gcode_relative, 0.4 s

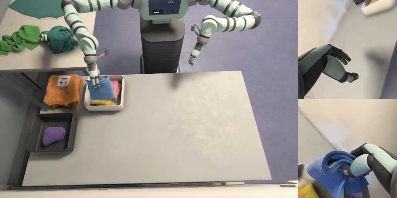R 616 -371 992, 37 2 -93, 93 7 37, 6, tips 13 30 104, 17 48 104, 4 48 104. L 450 143 942, 0 0 -100, -86 50 0, 36, tips 13 -15 105, 18 -64 105, 3 -63 105. Base. Camera 1086 -105 1797, -42 -1 -91, 4 100 -3

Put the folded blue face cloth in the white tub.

T1 G91 G1 X5.8 Y-5.9 Z-23.4 A0.3 B-2.0 C-0.4 S0.0
T1 M100 (index) 0.4 -1.0 -0.1
T2 G91 G1 X0.0 Y0.0 Z0.0 A0.0 B0.0 C0.0 S36.4
